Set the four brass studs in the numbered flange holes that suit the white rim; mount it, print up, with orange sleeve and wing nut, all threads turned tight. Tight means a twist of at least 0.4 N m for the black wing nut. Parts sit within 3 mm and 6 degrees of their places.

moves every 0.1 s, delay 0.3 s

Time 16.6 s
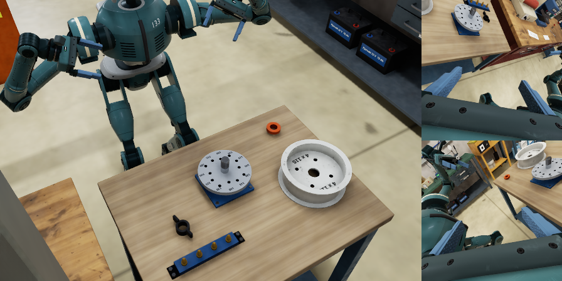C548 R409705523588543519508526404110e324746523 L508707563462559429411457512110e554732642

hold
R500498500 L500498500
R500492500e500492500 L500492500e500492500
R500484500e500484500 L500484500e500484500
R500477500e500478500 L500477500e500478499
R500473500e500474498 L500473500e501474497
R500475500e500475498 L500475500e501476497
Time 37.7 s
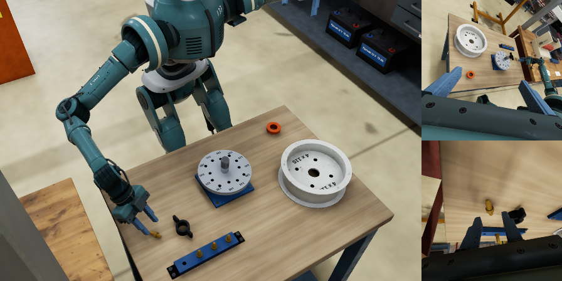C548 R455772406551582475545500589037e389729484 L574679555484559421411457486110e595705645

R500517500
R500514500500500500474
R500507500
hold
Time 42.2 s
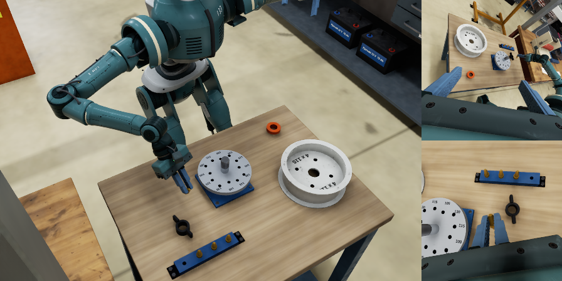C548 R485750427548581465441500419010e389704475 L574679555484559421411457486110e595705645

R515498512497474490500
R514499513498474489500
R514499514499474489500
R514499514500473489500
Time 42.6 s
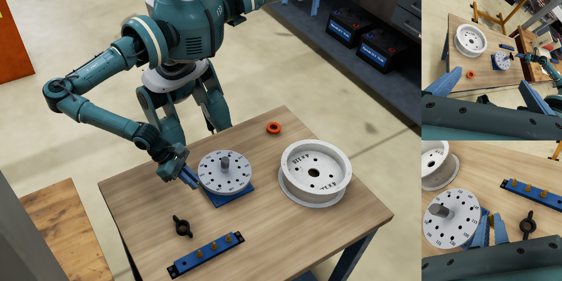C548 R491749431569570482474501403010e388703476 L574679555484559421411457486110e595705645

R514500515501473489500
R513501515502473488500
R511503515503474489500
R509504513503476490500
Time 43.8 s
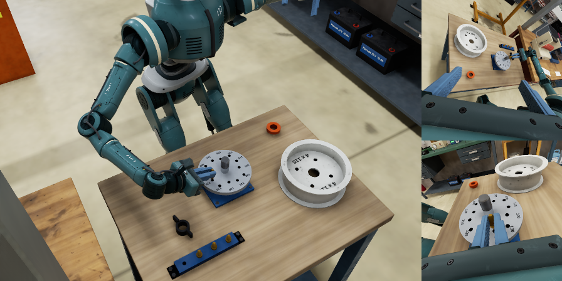C548 R501752444575540553558499419010e409730470 L574679555484559421411457486110e595705645

R500507501
R499509502
R499509501
R500508501
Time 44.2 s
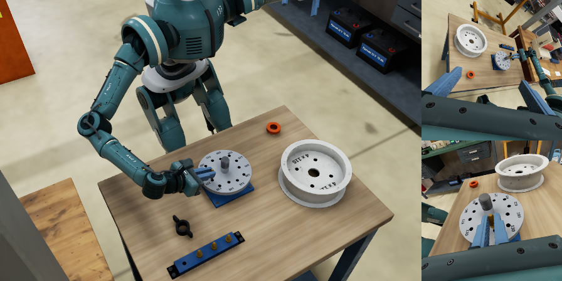C548 R501753444575540553558500419010e409730470 L574679555484559421411457486110e595705645

R500507500
R500505500
hold
hold
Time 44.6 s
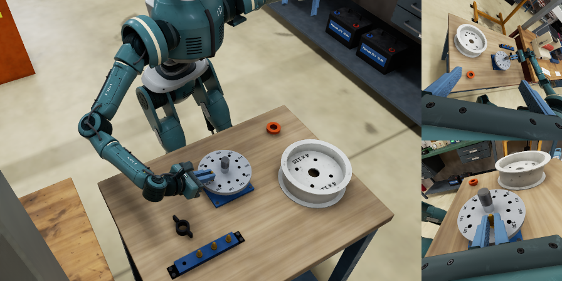C548 R501756445575540553558500418010e409731470 L574679555484559421411457486110e595705645

hold
R499502500
R499505500
R499507500
R499506500
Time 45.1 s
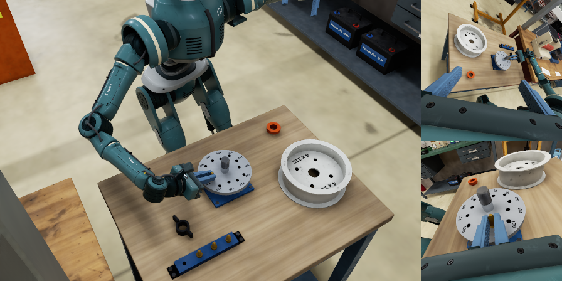C548 R501757445575540553558500418010e409732471 L574679555484559421411457486110e595705645

R499504500
hold
hold
R499502500500500500518
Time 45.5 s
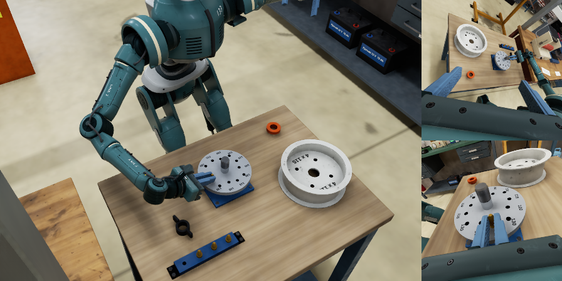C548 R501759444575539553558499418010e410733471 L574679555484559421411457486110e595704645

hold
hold
hold
R500498500
R500493500
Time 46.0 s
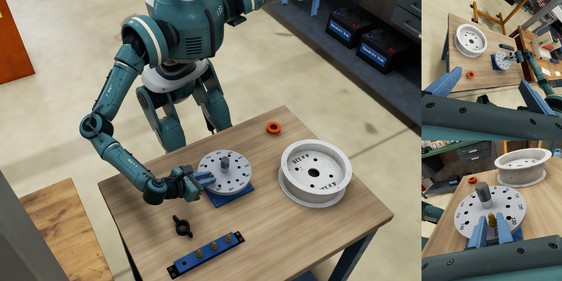C548 R501760445575539553558499418028e409733471 L574679555484559421411457486110e595705645

R500486499500501501500
R501480495500504502500
R501478490501509504500
R499483483501513506500
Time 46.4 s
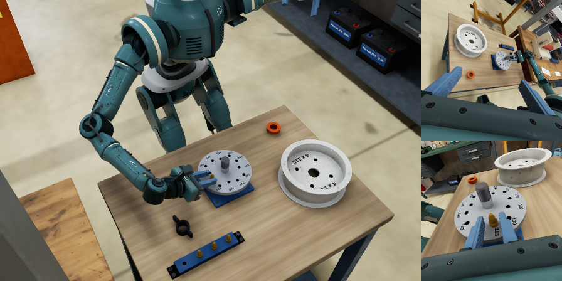C548 R501758444575540553558500418028e409731471 L574679555484559421411457486110e595705645

R498489476500516507500
R498494471500518508500
R498497470501518508500
R498499470501518508500
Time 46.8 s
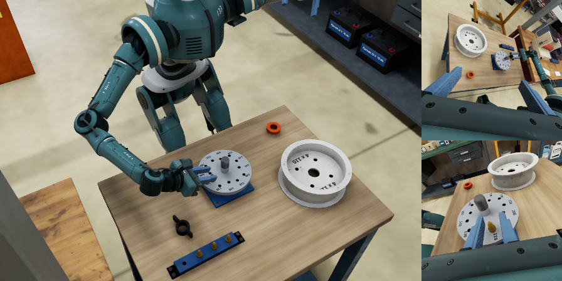C548 R501750439579544542546504411028e405726470 L574679555484559421411457486110e595705645

R498501470500518508500
R497502470500518508500
R497503470500518508500
R496503470501518508500
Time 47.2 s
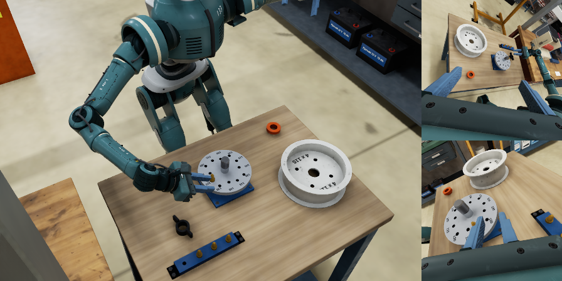C548 R500749427582553522520509402028e404722469 L574679555484559421411457486110e595705645

R496504470501518508500
R496505470500518509500
R496506471500518509500
R496506472500518508500
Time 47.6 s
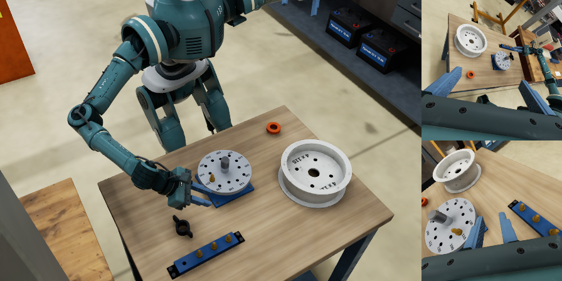C548 R499750414578562502493511401028e405720468 L574679555484559421411457486110e595705645

R495508472500518508500
R495509472500518508500
R495510472501518508500
R495512474501518508500
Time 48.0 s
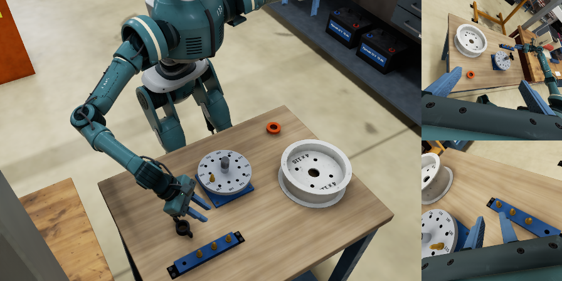C548 R497752402568571483467510406028e409719465 L574679555484559421411457486110e595705645

R494513476500518509500
R494516480500517508500
R496516484500515507500
R497514490500511505500
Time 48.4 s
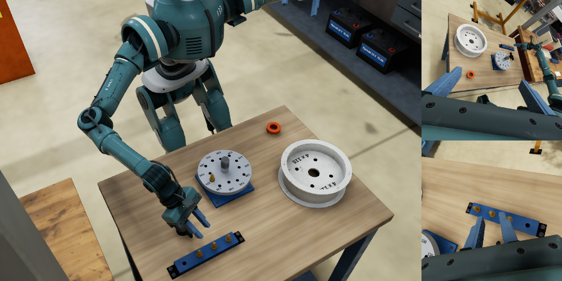C548 R494758390551580467440505420028e415719463 L574679555484559421411457486110e595705645

R498509495500507503500
R499505499500503502500
hold
hold
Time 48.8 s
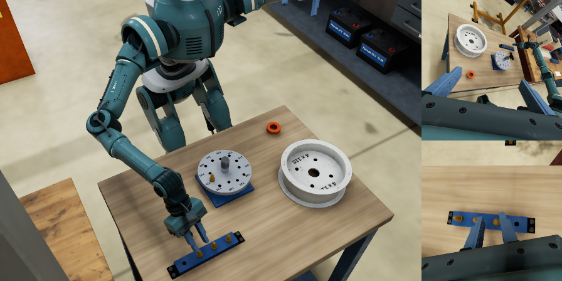C548 R493763385539583460428500430028e420721461 L574679555484559421411457486110e595705645

hold
R499505500
R498511501500501499500
R498516501
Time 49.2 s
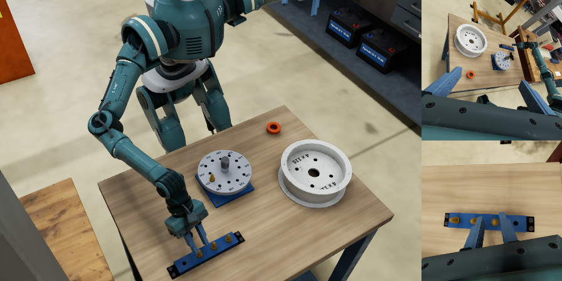C548 R493764385538583460427500431028e421721461 L574679555484559421411457486110e595705645

R499517500
R500516500
R500512500
R500506500
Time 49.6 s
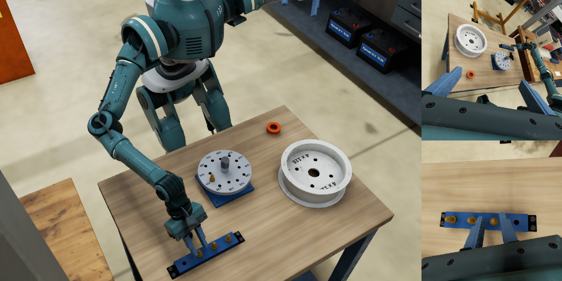C548 R492769385538583459426500432028e420723462 L574679555484559421411457486110e595705645

hold
hold
R500500500500500500472
hold
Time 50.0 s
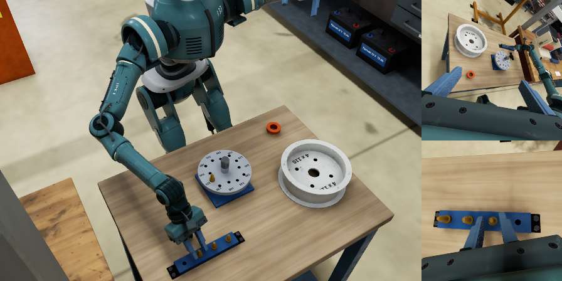C548 R492773385538583459427500432028e421724462 L574679555484559421411457486110e595705645

hold
hold
hold
hold
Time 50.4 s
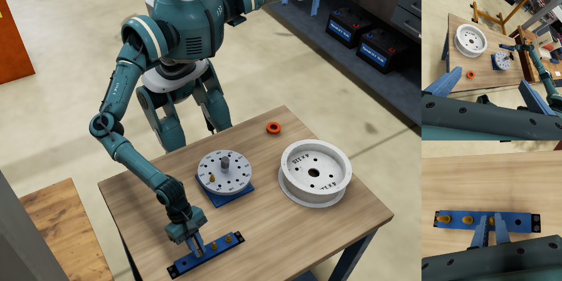C548 R493773385538583459427500432010e421724462 L574679555484559421411457486110e595705645

R500499500
R500494500
R500486501500499500500
R501475503500498500500
R502467508500497500500
R503463521500496500500
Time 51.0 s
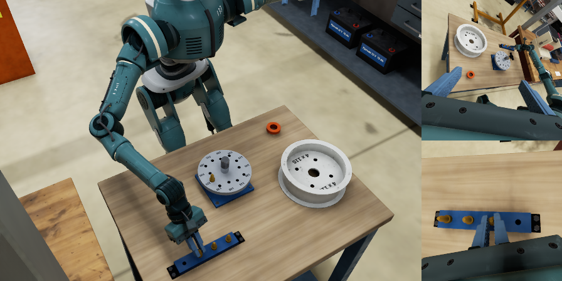C548 R493771385538583459427500432010e420723462 L574679555484559421411457486110e595705645

R505464535500494500500
R506469545500493500500
R506476551500493500500
R507482554501493500500
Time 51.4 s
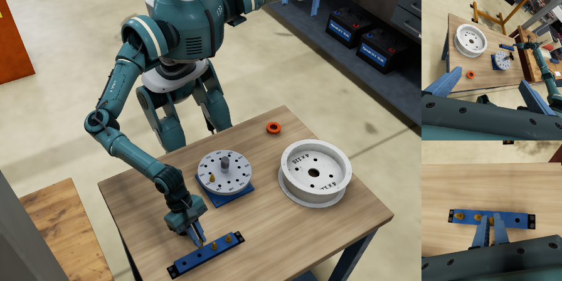C548 R493758391540583461430500428010e414718463 L574679555484559421411457486110e595705645

R507486555501492500500
R507490556501492499500
R507493557501493499500
R508496557501493500500
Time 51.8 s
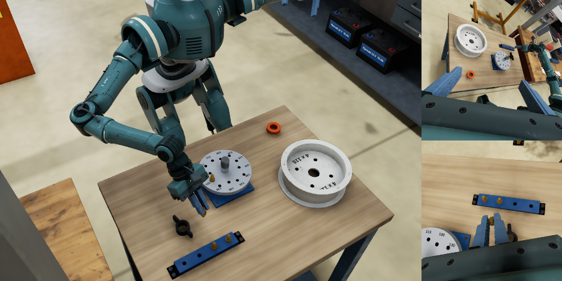C548 R496748413543583465438499422010e405713466 L574679555484559421411457486110e595705645

R508498557500492500500
R508501558501492500500
R507505557501493500500
R507510552501493500500
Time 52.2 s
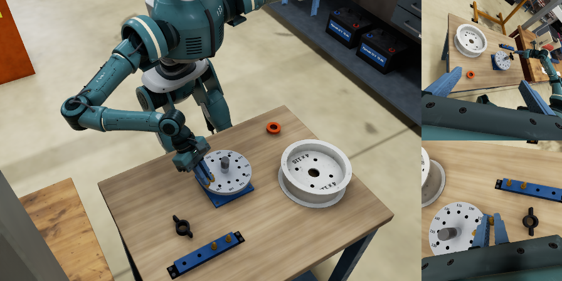C548 R499745436547583470446500416010e400711468 L574679555484559421411457486110e595705645

R506514545500494500500
R504516530500495500500
R502514515
R501509505501498500500
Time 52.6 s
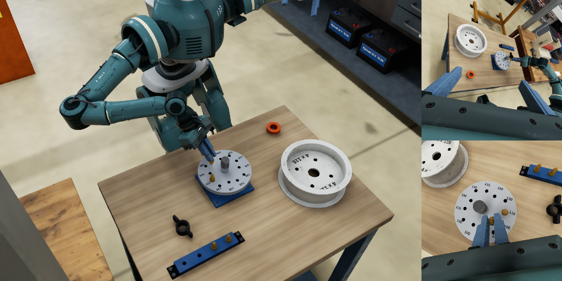C548 R502749461550583475456500410010e401713468 L574679555484559421411457486110e595705645

hold
R500500500500500500500
hold
hold
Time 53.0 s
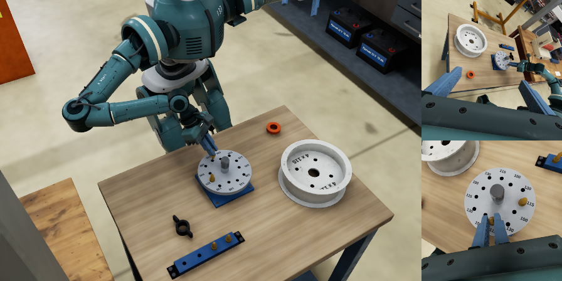C548 R503753465551583477459500409010e401715468 L574679555484559421411457486110e595705645

R499505500
R498509500
R498512500
R499512500
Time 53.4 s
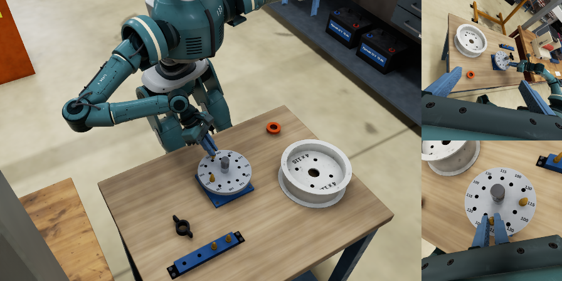C548 R503753465551583477459500409010e401715468 L574679555484559421411457486110e595705645

R500513501
R500512500
R500508500
hold
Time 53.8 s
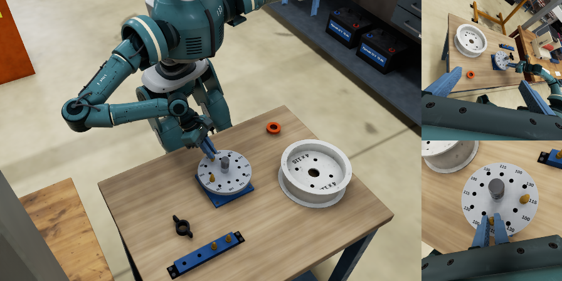C548 R502758465551583477458500409010e400716469 L574679555484559421411457486110e595705645

hold
hold
R499504500500500501518
hold
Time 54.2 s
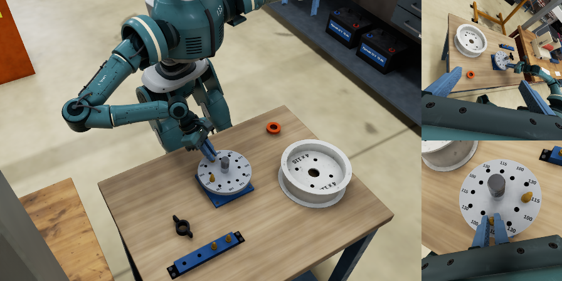C548 R503760465551583477459500409010e400716469 L574679555484559421411457486110e595705645

hold
hold
hold
hold
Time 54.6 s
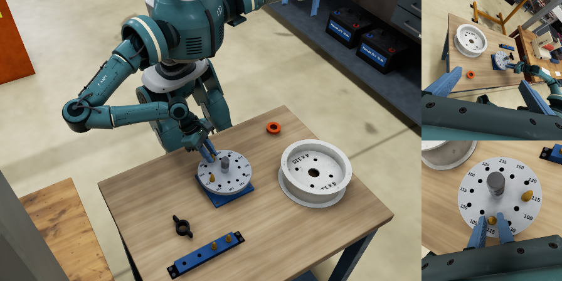C548 R502761465551583477458500409028e400716469 L574679555484559421411457486110e595705645

R500497500
R500491500
R501482497
R502472491500502500500e503490495
R502469479501504500500
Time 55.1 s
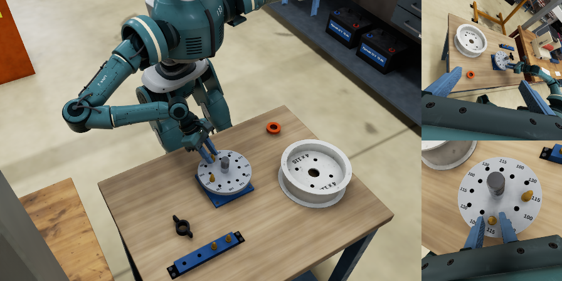C548 R502759465551583477459500409028e400716469 L574679555484559421411457486110e595705645

R501472465501505500500
R500480455500505500500
R500488449500505501500
R501495447500506501500
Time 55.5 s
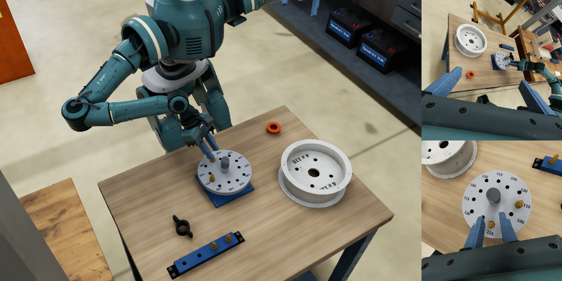C548 R503749459550583475455500411028e401712468 L574679555484559421411457486110e595705645

R502499446500506500500
R502502447500506500500
R501505447499506500500
R501509447499506501500
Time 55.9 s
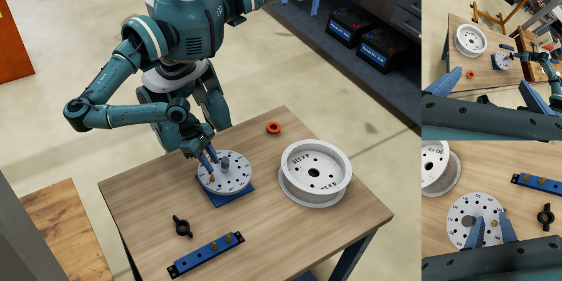C548 R503744435547584472448500415028e405713465 L574679555484559421411457486110e595705645

R501512447499506501500
R501517449500506501500
R501522451500506500500
R501526457499505500500
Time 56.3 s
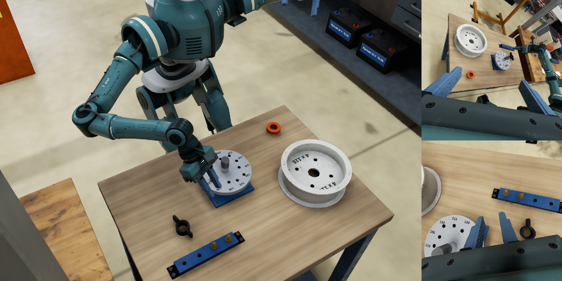C548 R503747415544584468442500419028e413716462 L574679555484559421411457486110e595705645

R501531466499505501500
R500529478499504501500
R500523489499503500500
R500514496
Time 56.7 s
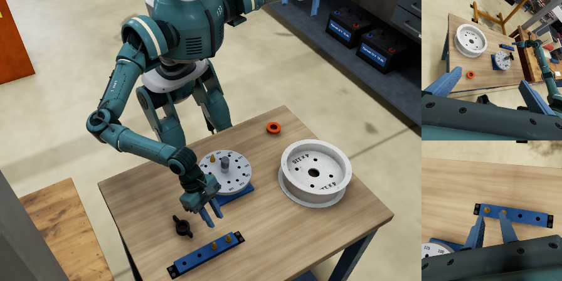C548 R504756396542584466436501424028e423720460 L574679555484559421411457486110e595705645

hold
R500501500
hold
hold
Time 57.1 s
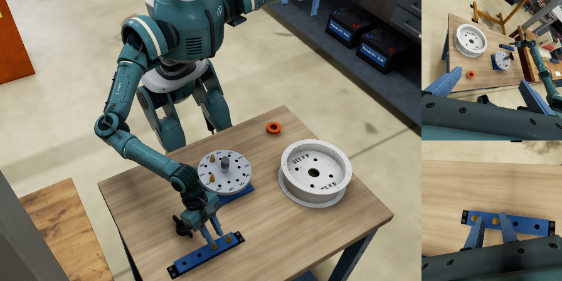C548 R504764392540584464433500426028e425723461 L574679555484559421411457486110e595705645

R500505500
R499510499
R499515499
R499517499
R500516500
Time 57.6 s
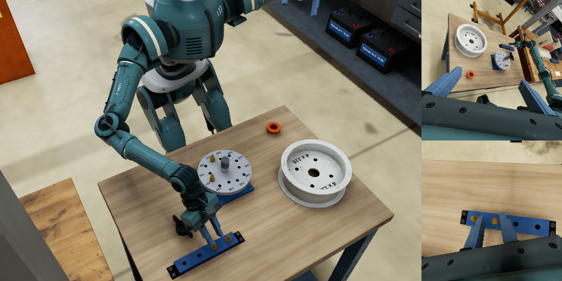C548 R504765392540584464433500426028e425723461 L574679555484559421411457486110e595705645

R500512500
R500507501
hold
hold
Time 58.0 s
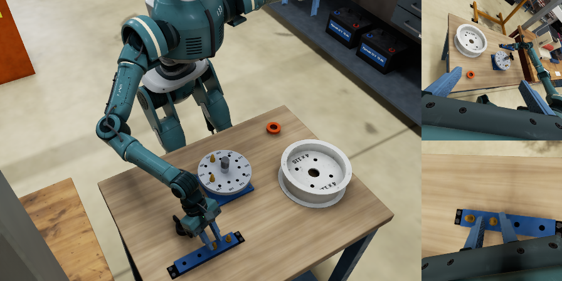C548 R504772391540584464433500426028e426725462 L574679555484559421411457486110e595705645

R500499500500500501472
hold
hold
hold
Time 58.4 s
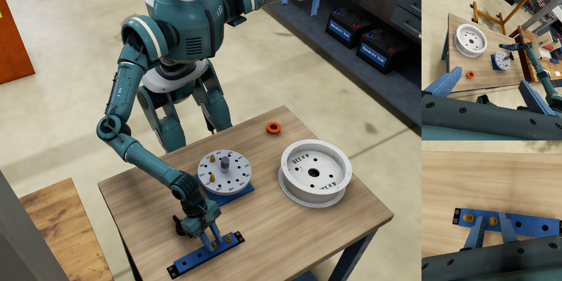C548 R504773391540584464433500426027e426725462 L574679555484559421411457486110e595705645

hold
hold
hold
R500494499
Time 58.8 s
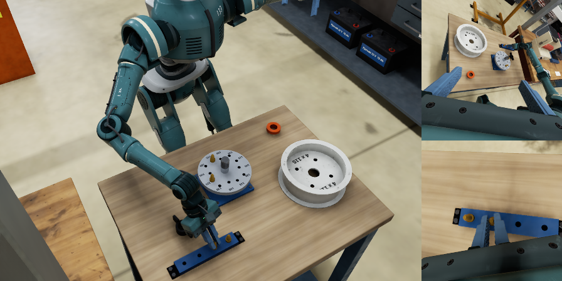C548 R504773391539584464433500426010e426725462 L574679555484559421411457486110e595705645

R500486500
R501475502
R503468507
R508464519
R512465533
R516471543
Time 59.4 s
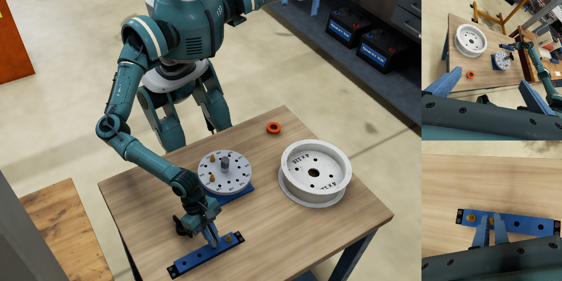C548 R504766392539584463433499426010e425722461 L574679555484559421411457486110e595705645

R517478547501500499500
R519485550
R519489551
R519494553
